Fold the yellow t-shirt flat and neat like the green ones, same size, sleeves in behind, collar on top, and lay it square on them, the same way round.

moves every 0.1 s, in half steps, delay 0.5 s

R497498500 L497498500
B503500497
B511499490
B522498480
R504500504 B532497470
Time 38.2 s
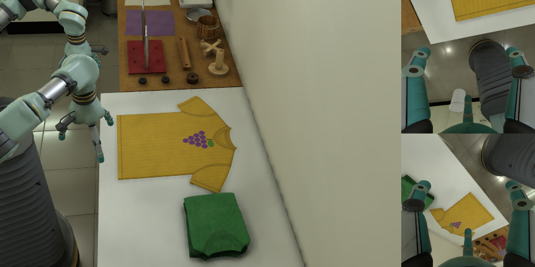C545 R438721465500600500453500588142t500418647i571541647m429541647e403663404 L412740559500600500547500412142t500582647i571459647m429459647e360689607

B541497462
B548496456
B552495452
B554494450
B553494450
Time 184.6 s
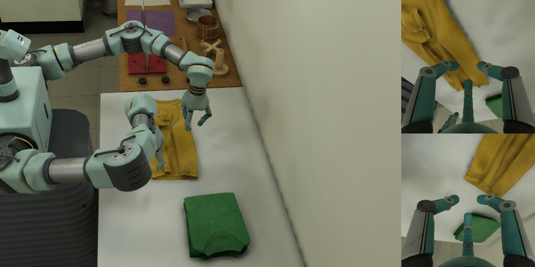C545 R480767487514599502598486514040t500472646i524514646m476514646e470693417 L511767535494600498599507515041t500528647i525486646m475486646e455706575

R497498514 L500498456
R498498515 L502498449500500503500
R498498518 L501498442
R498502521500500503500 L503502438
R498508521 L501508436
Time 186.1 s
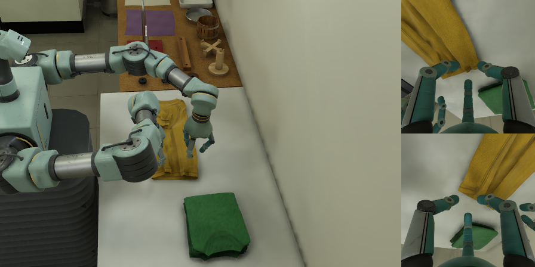C545 R480774497513599502598487514040t500472646i524514646m476514646e474697428 L513774505491600498598509515041t500528647i525486646m475486646e461712548

R497540500 L497538500
R497536500 L496538501
R497532500 L497532503
R497528500 L496528501
R499522501 L497522503
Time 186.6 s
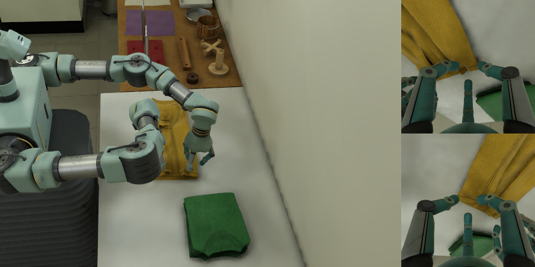C545 R480784498513599502598487514040t500472646i524514646m476514646e476704431 L514784501490600498598510515041t500528647i525486646m475486646e462719544

R499516501 L496516501
R499510501 L496510501
hold
hold
hold
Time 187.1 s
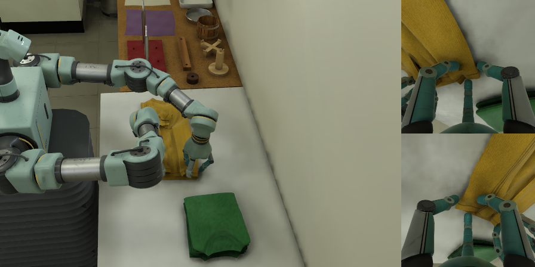C545 R480792498513599502598487514040t500472646i524514646m476514646e477709432 L514792501490600498598510515041t500528647i525486646m475486646e462724544

Rt500503500i497498500m503499500 Lt500496500i497501501m503501500
Rt500504500i496498500m504498500 Lt500495500m504502500
Li496502500
Rt500503500i496498500m504498500 Lt500495500i496502500m504502500
R500500500t500503500i496497500m504498500 Lt500495500i496502500m504502500
Rt500503501m504498500 Lt500495500i496502500
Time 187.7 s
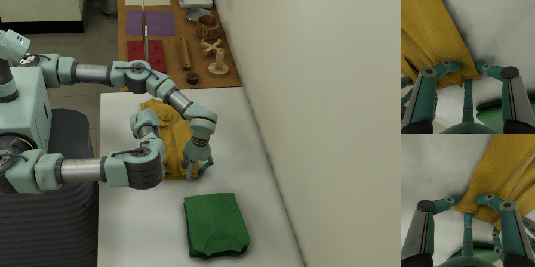C545 R480793498513599502598487514039t500473646i524514646m476514646e477710432 L513793501491600498598510515040t500528646i524487646m475486646e462725543

Rt500503501i496497500m504498500 Lt500495500i496502500m504502500
Rt500503501i496498500m504498500 Lt500495500i496502500m504502500
Rt500504500i496498500m504498500 Lt500495500i496502500m504502500
Rt500505500i496497500m504497500 Lt500495500i496502500m504502500
Rt500505500i496497500m504497500 Lt500495500i496503500m504502500
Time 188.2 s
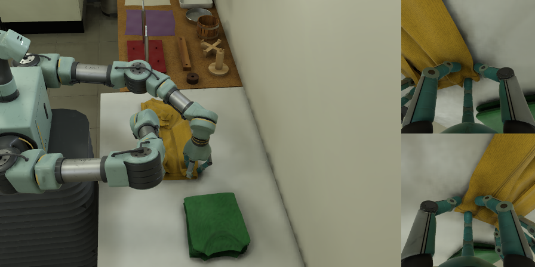C545 R480793498513599502598487514027t500478646i518511646m482511646e477710432 L513793501490600498598510515027t500520646i520488646m481489646e462725543

Rt500505500i495497500m504497500 Lt500495500m504502500
Rt500505500i495497500m505498500 L494502500t500495500i499501500m505503500
Rt500505500i495497500m505497500 Lt500495500i501500500m505503500
Rt500505500i494496499m506497499 Lt500495500m505503500
R499500499499500501500t500506500i498499499m507496499 L497502500t500494499m506503499
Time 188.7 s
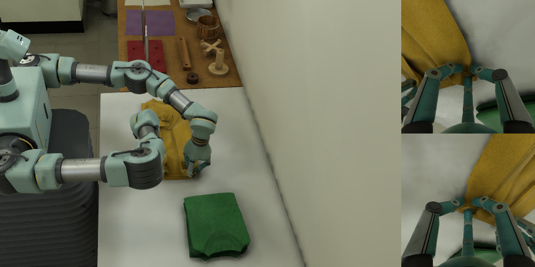C545 R480793499513599502598487514016t500484647i514508647m486508647e477710432 L513793501490600498598510515016t500512647i516490646m485492647e462725543

Rt500507499m508496498 Lt500493499m507504499
Rt500506499m503498498 Lt500495497i498501499m506504496
R497502500t500509495i488493494m512493493 Lt500489494i489506495m514509491
Rt500515491i480489489m519488487 Lt500483489i482511490m522514485
Rt500519488i476486484m525484482 Lt500481488i482511489m524515483
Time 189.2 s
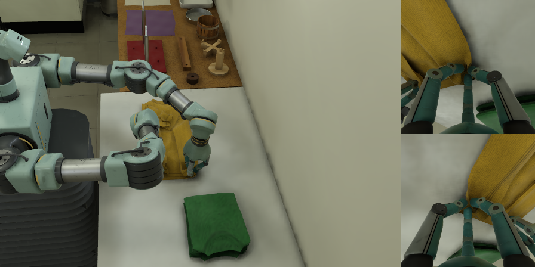C545 R480793499513599502598487514007t500490648i510506648m490506648e477710432 L513793501490600498598510515009t500507648i516491646m489494648e462724544

Lt500482489i484510490
R499500501 L494500503
hold
R501500501 L494500503
L493500501
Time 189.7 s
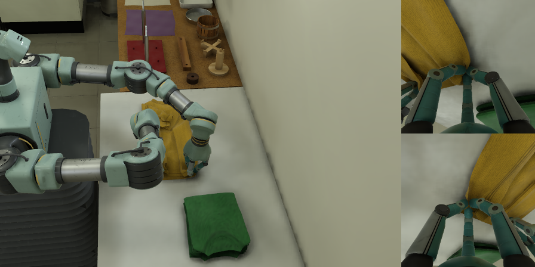C545 R480793498513599502598487514003t500492648i508505647m491506648e477710432 L513793501490600498598510515003t500504647i511493644m492493647e462725544

R501500501m524485483
L493500501
R500500503 L494500503
L494500503
R500500503 L494500503
hold
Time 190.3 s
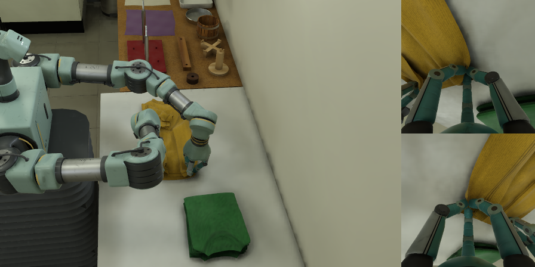C545 R481793499513599502598487514003t500492648i508505647m491506648e477710432 L513793501491600498598510515003t500504647i511493644m492493647e462725545

hold
hold
hold
hold
hold
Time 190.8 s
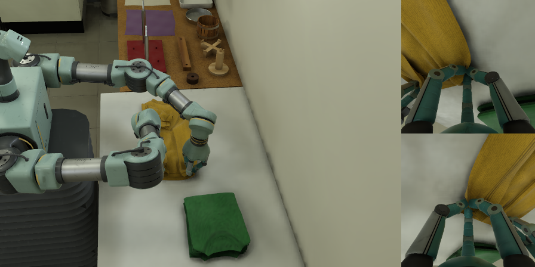C545 R481793499512599502598487514003t500492648i508505647m491506648e477710432 L512793501491600498598510515003t500504647i511493644m492493647e462724545

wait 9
R499494501 L496494501
R499486501 L496486501
R499478501 L496478501
R497472503 L496472504
R496470504 L494468505
R495470507 L495468507
R497470508 L495468507
R497470508 L495470510
R498472510 L495472510
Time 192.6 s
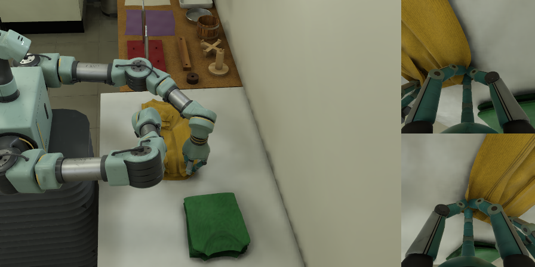C545 R481791499512599502598488514003t500492648i508504647m491506648e477708432 L512791501490600498598510515003t500504647i511493644m492493647e462723546

R497474511 L494476511
R497478511 L494480511
R495482510 L495482510
hold
L497492503
